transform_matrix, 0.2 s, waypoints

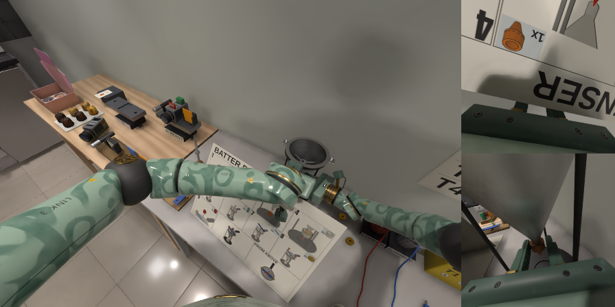R 541 -264 937, 71 68 -18, 69 -72 1, 30. L 434 -191 1091, 62 -44 -65, 56 83 -3, 28. Base. Head 0 47. Camera 105 -1 1536, 68 0 -73, -1 -100 0
right matrix: 0.120 0.690 0.714 0.541 0.133 -0.724 0.677 -0.264 0.984 0.014 -0.179 0.937; gripper: 0.030
left matrix: -0.549 0.561 0.620 0.434 0.345 0.827 -0.443 -0.191 -0.761 -0.029 -0.648 1.091; gripper: 0.028
base: 0.000 0.000 0.000
head: -0.005 0.821

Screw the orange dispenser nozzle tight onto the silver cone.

right matrix: 0.144 0.525 0.839 0.541 0.099 -0.851 0.516 -0.263 0.985 0.009 -0.175 0.937; gripper: 0.040
left matrix: -0.548 0.561 0.620 0.433 0.345 0.827 -0.443 -0.191 -0.762 -0.029 -0.647 1.092
